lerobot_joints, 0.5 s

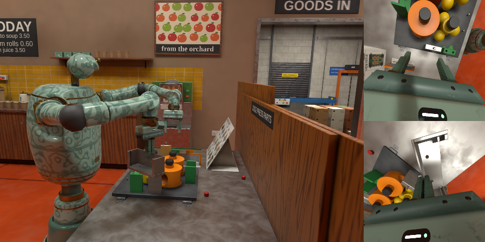R joints 100 50 -87 99 -126 119 45, 484 -264 1102, 0 -1 -100, -58 -81 1, 4. L joints 114 44 -111 88 -85 84 -77, 521 202 1101, 0 -33 -94, -100 1 0, 68. Torso joints 379. Base. Camera 695 -1275 1418, -8 98 -17, 100 8 2
{"right_j1.pos": 99.9, "right_j2.pos": 49.7, "right_j3.pos": -87.2, "right_j4.pos": 99.0, "right_j5.pos": -126.5, "right_j6.pos": 118.5, "right_j7.pos": 45.2, "right_grip.pos": 3, "left_j1.pos": 113.6, "left_j2.pos": 43.8, "left_j3.pos": -110.7, "left_j4.pos": 88.3, "left_j5.pos": -85.3, "left_j6.pos": 83.9, "left_j7.pos": -77.0, "left_grip.pos": 62, "t1.pos": 379.3, "forward.pos": 0.0, "left.pos": 0.0, "turn_left.pos": 0.0}

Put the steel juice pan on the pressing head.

{"right_j1.pos": 104.2, "right_j2.pos": 41.8, "right_j3.pos": -86.1, "right_j4.pos": 112.6, "right_j5.pos": -120.5, "right_j6.pos": 119.2, "right_j7.pos": 29.0, "right_grip.pos": 0, "left_j1.pos": 113.6, "left_j2.pos": 43.9, "left_j3.pos": -110.7, "left_j4.pos": 88.4, "left_j5.pos": -85.3, "left_j6.pos": 83.9, "left_j7.pos": -77.0, "left_grip.pos": 62, "t1.pos": 379.3, "forward.pos": 0.1, "left.pos": -0.1, "turn_left.pos": 0.0}
